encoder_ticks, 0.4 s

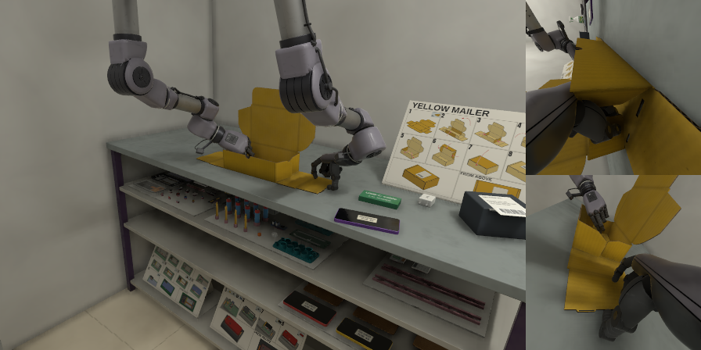R joints 3 11 71 64 -66 -83, 397 -211 9, 0 24 -97, 46 86 21, 33, tips 15 13 111, 24 80 112, 5 43 74, -11 40 66, -27 37 60. L joints -11 -5 84 57 -42 -145, 416 113 20, 77 0 -64, 0 100 0, 1, tips 12 -35 124, 21 -53 126, 5 -49 123, -12 -43 55, -28 -40 50. Torso joints 647. Base. Camera -562 -643 406, 77 54 -34, 58 -81 3
2080,2179,2859,2776,1292,1107,33,15,13,111,24,80,112,5,43,74,-11,40,66,-27,37,60,1920,1992,3009,2701,1565,403,1,12,-35,124,21,-53,126,5,-49,123,-12,-43,55,-28,-40,50,647,0,0,2048

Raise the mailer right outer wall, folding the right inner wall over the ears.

2077,2172,2857,2771,1295,1105,33,15,13,111,23,80,113,5,43,74,-11,40,66,-27,37,60,1925,1998,2976,2731,1569,367,0,16,-50,120,20,-45,123,5,-47,123,-12,-43,55,-28,-40,50,645,0,0,2048
